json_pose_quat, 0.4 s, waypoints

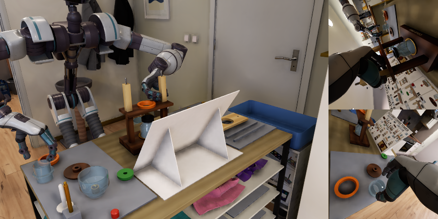R 653 -412 113, 2 2 -100, 70 72 3, 68, tips 21 14 154, 30 102 155, 6 102 154. L 675 128 202, 96 -11 -25, 11 99 -2, 17, tips 19 -40 152, 34 -77 154, 9 -78 154. Base. Camera 1548 -568 588, -72 58 -38, 64 77 -3
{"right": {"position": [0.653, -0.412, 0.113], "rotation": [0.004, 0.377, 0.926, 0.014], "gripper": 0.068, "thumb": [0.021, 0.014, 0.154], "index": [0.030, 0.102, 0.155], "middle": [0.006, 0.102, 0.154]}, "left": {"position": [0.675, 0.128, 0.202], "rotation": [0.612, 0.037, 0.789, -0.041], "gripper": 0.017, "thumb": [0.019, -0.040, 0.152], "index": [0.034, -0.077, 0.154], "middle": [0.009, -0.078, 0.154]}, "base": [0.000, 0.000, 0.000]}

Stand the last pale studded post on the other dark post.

{"right": {"position": [0.653, -0.412, 0.088], "thumb": [0.022, 0.014, 0.154], "middle": [0.006, 0.103, 0.154]}, "left": {"rotation": [0.608, 0.032, 0.792, -0.037], "gripper": 0.020, "thumb": [0.018, -0.038, 0.152], "index": [0.033, -0.078, 0.154], "middle": [0.008, -0.079, 0.154]}}
